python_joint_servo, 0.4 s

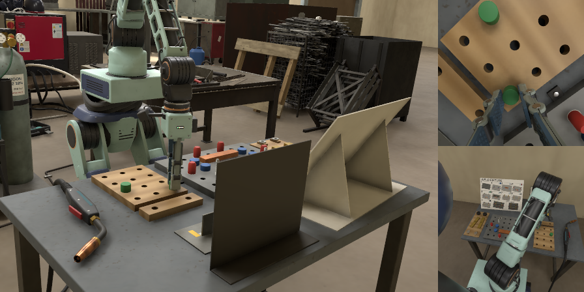R joints 25 49 9 94 -12 38 -75, 535 -168 45, 0 0 -100, -90 43 0, 27. Torso joints 377. Base. Camera 1393 -827 488, -69 65 -31, 67 74 7
arm.servo_j([0.438, 0.857, 0.162, 1.644, -0.201, 0.655, -1.301])
arm.gripper.move(0.027)
torso.move(0.377)
base.move(0.000, 0.000, 0.000)

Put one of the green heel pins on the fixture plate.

arm.gripper.move(0.000)
